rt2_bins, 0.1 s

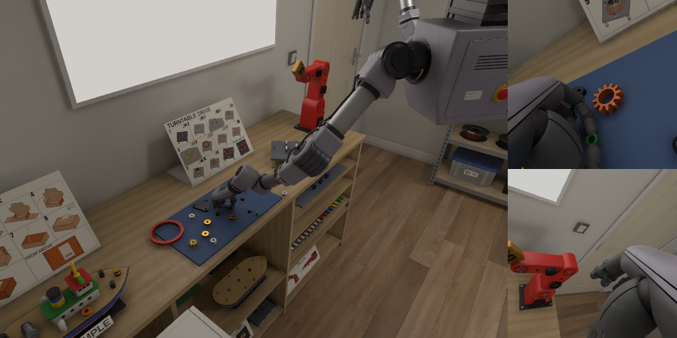R 622 38 644, 0 0 -100, 100 0 0, 96, tips 15 -12 123, 26 105 124, 5 106 125, -16 106 122, -40 102 103. L 235 701 5, 0 0 -100, -50 -86 0, 3, tips 15 -32 108, 22 -58 109, 5 -44 73, -11 -40 66, -27 -38 59. Base. Camera -838 778 891, 82 -15 -54, -18 -98 0

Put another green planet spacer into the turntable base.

0 128 128 128 128 128 128 0 128 128 128 128 128 128 128 128 128 128 128 128 128 128 128 128 128 128 128 128 128 255 128 128 128 128 128 128 128 128 127 128 128 128 128 128 128 128 128 128
